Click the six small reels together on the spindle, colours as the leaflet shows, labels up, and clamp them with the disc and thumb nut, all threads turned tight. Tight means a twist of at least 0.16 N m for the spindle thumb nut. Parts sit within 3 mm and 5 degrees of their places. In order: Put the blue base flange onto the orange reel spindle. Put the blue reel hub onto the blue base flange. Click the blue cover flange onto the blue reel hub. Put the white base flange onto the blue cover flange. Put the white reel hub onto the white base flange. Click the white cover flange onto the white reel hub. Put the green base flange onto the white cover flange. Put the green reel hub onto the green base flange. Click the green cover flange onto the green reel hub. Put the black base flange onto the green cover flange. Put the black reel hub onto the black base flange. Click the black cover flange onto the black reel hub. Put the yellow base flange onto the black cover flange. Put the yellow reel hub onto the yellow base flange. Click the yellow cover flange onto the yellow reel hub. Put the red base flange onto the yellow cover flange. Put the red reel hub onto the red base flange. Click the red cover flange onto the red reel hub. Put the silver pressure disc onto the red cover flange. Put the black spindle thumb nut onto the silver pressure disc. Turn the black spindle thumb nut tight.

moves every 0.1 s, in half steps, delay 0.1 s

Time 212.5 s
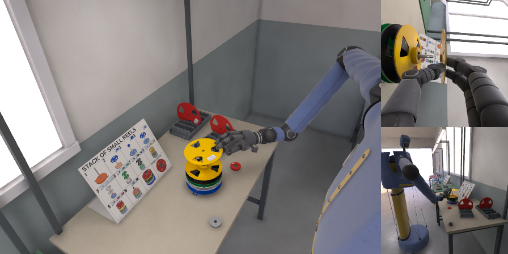C535 R527706501405495469504400501000t500491676i515509677m485509678e678624546

hold
hold
hold
R502506494m500477488
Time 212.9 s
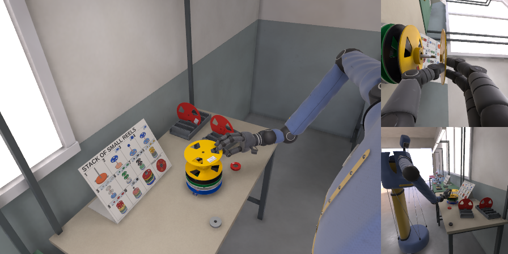C535 R527707501405495469505400502000t500491676i515509677m485509678e677626546

R500516492
R500518494
R499516498
R501516498
